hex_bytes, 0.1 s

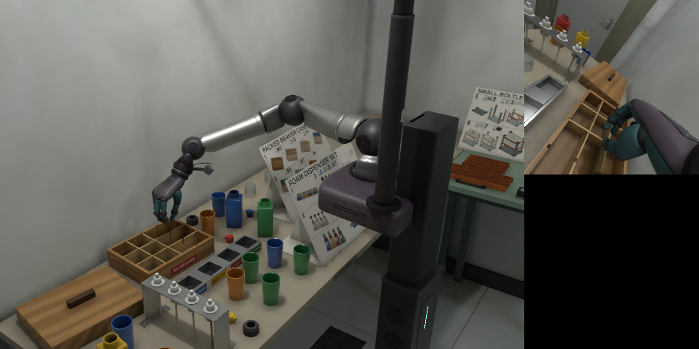R -298 879 1522, -6 99 -8, -66 -10 -75, 12, tips 15 34 124, 24 61 126, 7 60 125, -10 40 66, -22 40 59. Base. Camera 1026, 0 43 90, 100 0 0

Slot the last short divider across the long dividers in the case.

82E71E7447FD7EB896DFA800800800800800800800800800800800800800800800800800800
